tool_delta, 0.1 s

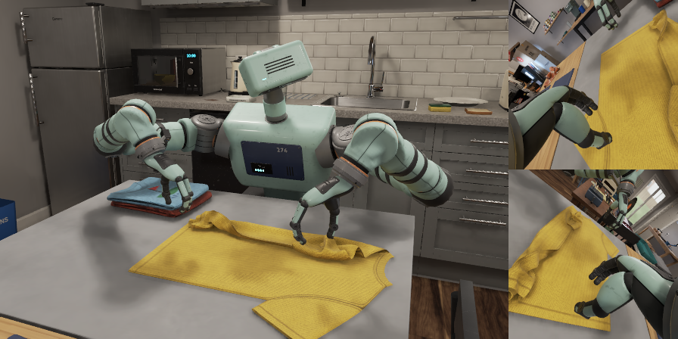R -171 340 892, 3 100 8, 76 3 -65, 44, tips 13 11 104, 18 68 105, 3 68 105. L 112 340 729, 0 100 0, 97 0 25, 44, tips 13 -11 105, 18 -68 105, 3 -68 105. Base. Camera 1242, 0 28 96, 100 0 0

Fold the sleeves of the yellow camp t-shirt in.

R509497500499499508490t500505500i500495500m500495500 L512508500502497503490t500495500i500505500m500505500 B500500500
